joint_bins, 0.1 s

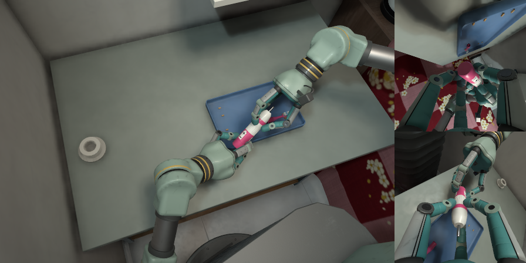R joints 54 64 -64 104 -79 77 170, 414 -208 957, -11 78 -62, 98 19 6, 23, tips 0 -18 146, 14 7 146, -19 15 147. L joints 21 5 -37 110 83 -85 -97, 389 -152 918, 5 -89 -45, 99 9 -7, 14, tips 0 36 146, 2 -2 144, -6 -2 146. Torso joints 408. Camera 228 127 1616, 34 -26 -91, -54 -84 4

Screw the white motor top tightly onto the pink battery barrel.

128 128 128 128 128 128 128 43 128 126 129 130 128 129 126 130 128 128 128 128 128 128 128 128 48 128 128 128 128 128 128 128 128 128 128
